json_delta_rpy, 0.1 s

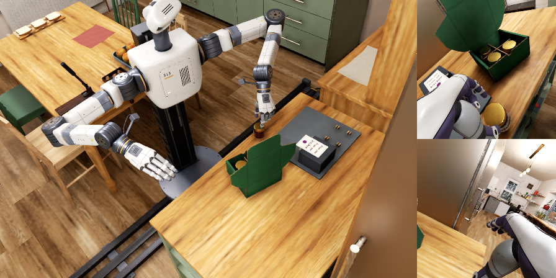R 590 -301 352, 42 37 -83, 84 19 51, 96, tips 15 -12 123, 21 106 124, 4 106 125, -13 107 122, -28 104 102. L 421 234 102, -7 -19 -98, -94 34 0, 38, tips 15 -10 124, 15 -84 126, 6 -44 74, -10 -40 66, -21 -39 59. Base. Camera 1327 -473 1288, -60 29 -74, 54 83 -12

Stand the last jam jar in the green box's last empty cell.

{"left": {"position": {"x": 0.6, "y": -0.6, "z": -9.4}, "grip": 0.46}}
